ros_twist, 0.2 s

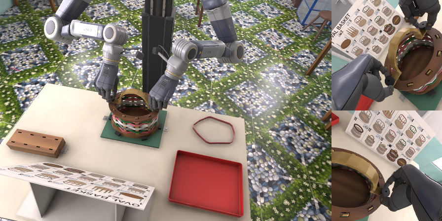R 416 -87 151, 0 0 -100, 99 -14 0, 9, tips 16 30 124, 16 64 124, 6 43 70, -10 40 62, -21 40 56. L 418 96 151, 0 0 -100, -88 48 0, 11, tips 13 -28 124, 16 -64 124, 6 -44 71, -9 -40 63, -21 -39 57. Base. Camera 977 170 813, -63 -5 -77, -16 98 7

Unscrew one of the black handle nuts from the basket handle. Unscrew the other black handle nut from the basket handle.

right_twist: {linear: {x: 0.000, y: -0.002, z: 0.000}, angular: {x: 0.01, y: 0.00, z: 1.99}}
right_gripper: {position: 0.000}
right_thumb: {thumb_x: 0.000, thumb_y: 0.000, thumb_z: 0.000}
right_index: {index_x: 0.000, index_y: 0.000, index_z: 0.000}
right_middle: {middle_x: 0.000, middle_y: 0.000, middle_z: -0.005}
right_ring: {ring_x: 0.000, ring_y: 0.000, ring_z: -0.005}
right_little: {little_x: -0.001, little_y: 0.000, little_z: -0.006}
left_twist: {linear: {x: 0.005, y: -0.004, z: 0.004}, angular: {x: -0.01, y: 0.01, z: 1.98}}
left_gripper: {position: 0.000}
left_thumb: {thumb_x: 0.007, thumb_y: -0.018, thumb_z: -0.004}
left_index: {index_x: 0.000, index_y: 0.010, index_z: -0.002}
left_middle: {middle_x: 0.000, middle_y: -0.001, middle_z: -0.012}
left_ring: {ring_x: 0.000, ring_y: -0.002, ring_z: -0.008}
left_little: {little_x: 0.004, little_y: -0.004, little_z: -0.008}
cmd_vel: {linear: {x: 0.000, y: 0.000}, angular: {z: 0.00}}
